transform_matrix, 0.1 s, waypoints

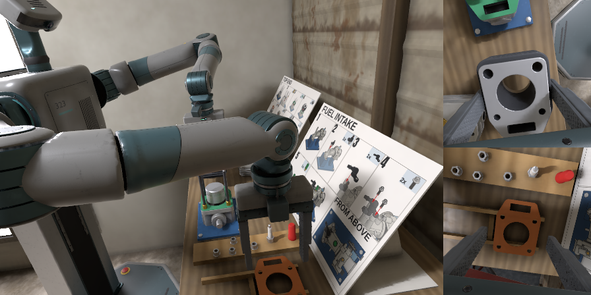R 713 -294 74, 0 0 -100, 97 24 0, 98. L 497 98 100, 0 0 -100, -98 -18 0, 100. Base. Camera 730 -701 493, -21 89 -39, 98 18 -13
right matrix: -0.244 0.970 -0.003 0.713 0.970 0.244 0.002 -0.294 0.003 -0.002 -1.000 0.074; gripper: 0.098
left matrix: 0.177 -0.984 -0.002 0.497 -0.984 -0.177 -0.002 0.098 0.002 0.002 -1.000 0.100; gripper: 0.100
base: 0.000 0.000 0.000

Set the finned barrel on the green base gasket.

right matrix: -0.245 0.970 -0.001 0.712 0.970 0.245 0.000 -0.295 0.001 -0.001 -1.000 0.074
left matrix: 0.162 -0.987 0.000 0.499 -0.987 -0.162 -0.002 0.092 0.002 0.000 -1.000 0.194; gripper: 0.090
